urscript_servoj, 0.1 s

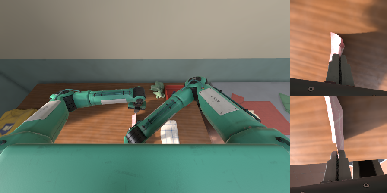R joints 69 4 -117 125 50 -74 131, 230 71 891, 1 16 -99, 0 -99 -16, 2. L joints 59 25 -88 107 58 -97 -98, 455 68 891, 0 16 -99, 0 -99 -16, 2. Torso joints 757. Base. Head 0 54. Camera 128 1 1538, 58 0 -81, 0 -100 0
servoj([1.2031, 0.0625, -2.0339, 2.1802, 0.8716, -1.2986, 2.2785]) # right
rq_move(250) # right
servoj([1.0228, 0.4311, -1.5402, 1.8706, 1.0155, -1.6847, -1.7030]) # left
rq_move(250) # left
set_torso([0.757])
set_base([0.000, 0.000, 0.0000])
set_head([0.0005, 0.9485])

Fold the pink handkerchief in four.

servoj([1.1721, 0.1611, -2.0827, 2.2166, 0.7475, -1.2120, 2.2667]) # right
rq_move(253) # right
servoj([1.0198, 0.3386, -1.5803, 1.7840, 0.9892, -1.7271, -1.6789]) # left
rq_move(254) # left
set_base([0.000, 0.000, 0.0004])
